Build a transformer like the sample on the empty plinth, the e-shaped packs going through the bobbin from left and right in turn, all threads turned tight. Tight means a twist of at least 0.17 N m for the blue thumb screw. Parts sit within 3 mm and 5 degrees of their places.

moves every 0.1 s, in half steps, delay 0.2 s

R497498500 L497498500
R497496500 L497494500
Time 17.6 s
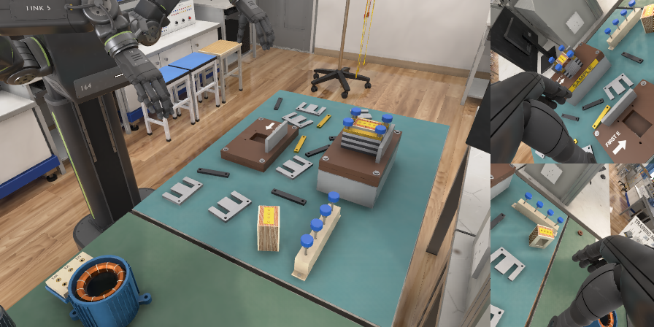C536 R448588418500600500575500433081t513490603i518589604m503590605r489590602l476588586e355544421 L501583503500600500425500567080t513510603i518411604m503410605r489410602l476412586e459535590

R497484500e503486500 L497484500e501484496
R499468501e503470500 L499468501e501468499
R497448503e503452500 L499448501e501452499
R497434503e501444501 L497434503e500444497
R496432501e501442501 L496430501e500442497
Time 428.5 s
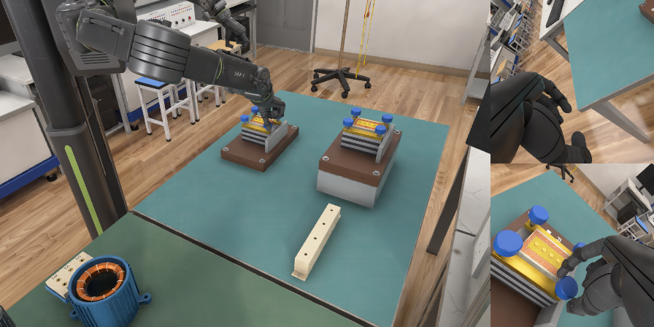C536 R511633473499600501556500583003t499529604i526552605m506537559r492534554l482532549e460555400 L488615588500600500404500528016t514480590i514441592m505464562r492466555l482467550e403555635

Rt515512497i494486494
Rt515513496
Rt514515495i494484493
Rt513516494
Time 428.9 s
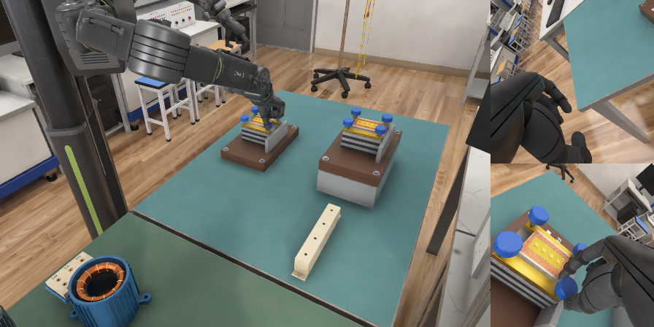C536 R511632473499600501556500583004t503528605i523552606m506537559r492534554l482532549e460555400 L488615589500600500404500528016t514480590i514441592m505464562r492466555l482467550e403555635

Rt512518493
Ri497481493
hold
Rt508520492
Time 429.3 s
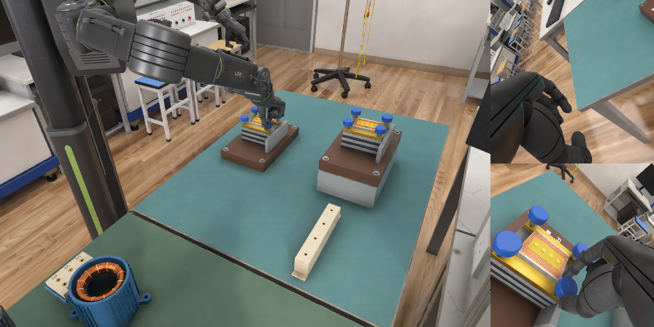C536 R511633473499600501556500583008t509525605i518555606m506537559r492534554l482532549e460555400 L488615589500600500404500528016t514480590i514441592m505464562r492466555l482467550e403555635

Rt501497499i499502499
Rt499495499i500504499
Rt498495500i502504500
Rt493498500i506501500
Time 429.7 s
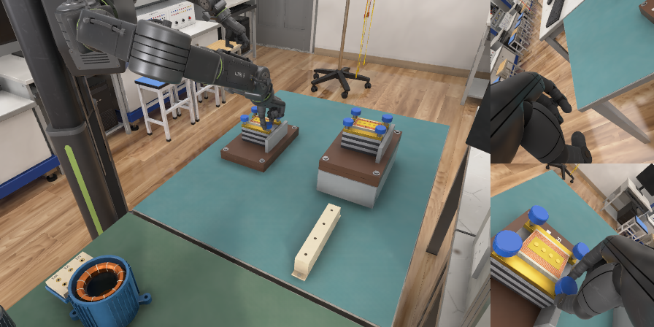C536 R511633473499600501556500583010t514524604i512557606m506537559r492534554l482532549e460555400 L488615589500600500404500528016t514480590i514441592m505464562r492466555l482467550e403555635

Rt488502500i511497500
Rt486506500i512494500
Rt491507500i508493500
Rt501510500i501490499
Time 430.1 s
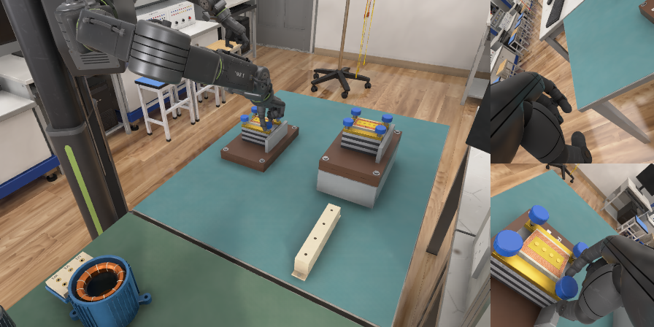C536 R511633473499600501556500583015t507521604i519559606m506537559r492534554l482532549e460555399 L488614588500600500404500528016t514480590i514441592m505464562r492466555l482467550e403555635

Rt510515498i494485496
Rt514518497i492482494
Rt515511498i493486495
Rt515511497i493486494
